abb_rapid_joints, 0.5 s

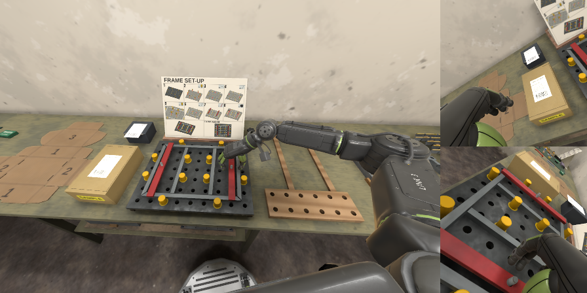R joints 78 50 -90 99 103 -49 -36, 464 -129 892, -1 2 -100, 23 97 2, 50, tips 15 14 124, 23 79 125, 6 79 125, -10 40 63, -22 40 58. L joints 74 108 -34 120 104 -86 20, 303 431 1178, 0 0 -100, -100 0 0, 96, tips 15 12 123, 21 -106 124, 4 -106 125, -13 -107 122, -28 -104 102. Torso joints 419. Base. Head -10 45. Camera 101 -13 1390, 70 -12 -71, -18 -98 0
T_ROB_R: MoveAbsJ [77.6,49.9,-90.2,99.5,102.5,-49.0,-35.9], vmax, fine, tool0;
T_ROB_R: g_MoveTo 49.8;
T_ROB_R: Set_thumb [15.2,14.5,123.8];
T_ROB_R: Set_index [23.5,79.3,124.9];
T_ROB_R: Set_middle [6.4,79.2,124.9];
T_ROB_R: Set_ring [-9.6,40.0,62.9];
T_ROB_R: Set_little [-21.9,40.2,57.5];
T_ROB_L: MoveAbsJ [73.6,107.6,-34.2,120.4,103.9,-86.0,19.6], vmax, fine, tool0;
T_ROB_L: g_MoveTo 96.0;
T_ROB_L: Set_thumb [15.1,12.0,123.1];
T_ROB_L: Set_index [21.1,-105.7,124.2];
T_ROB_L: Set_middle [4.0,-106.2,125.3];
T_ROB_L: Set_ring [-12.5,-106.9,121.5];
T_ROB_L: Set_little [-28.1,-104.4,102.2];
Set_torso [418.8];
Set_base [0.0,0.0,0.0];
Set_head [-10.1,44.9];

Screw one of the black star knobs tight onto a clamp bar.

T_ROB_R: MoveAbsJ [84.5,56.9,-87.4,104.1,105.9,-55.1,-31.1], vmax, fine, tool0;
T_ROB_R: g_MoveTo 50.1;
T_ROB_R: Set_thumb [15.1,13.7,123.6];
T_ROB_R: Set_index [23.4,79.1,124.9];
T_ROB_R: Set_ring [-9.6,40.0,64.9];
T_ROB_R: Set_little [-21.6,39.7,58.3];
T_ROB_L: MoveAbsJ [73.6,107.8,-34.4,120.6,103.9,-85.8,19.6], vmax, fine, tool0;
Set_torso [419.8];
Set_base [0.0,0.1,0.0];
Set_head [-10.0,44.9];
